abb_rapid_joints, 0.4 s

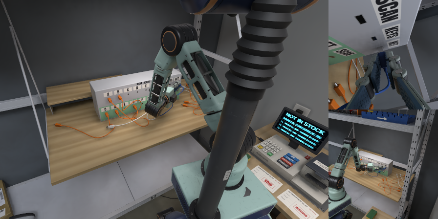R joints -23 40 0 125 -110 85 77, 576 -52 125, 69 -72 1, -2 -1 100, 12. Torso joints 324. Camera -280 349 583, 78 -29 -56, -33 -94 4
MoveAbsJ [-23.3,40.3,-0.3,124.7,-110.1,85.0,76.8], vmax, fine, tool0;
g_MoveTo 11.8;
Set_torso [324.3];

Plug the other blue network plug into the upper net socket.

MoveAbsJ [-23.2,40.5,-0.3,124.0,-110.4,84.5,76.3], vmax, fine, tool0;
g_MoveTo 0.0;
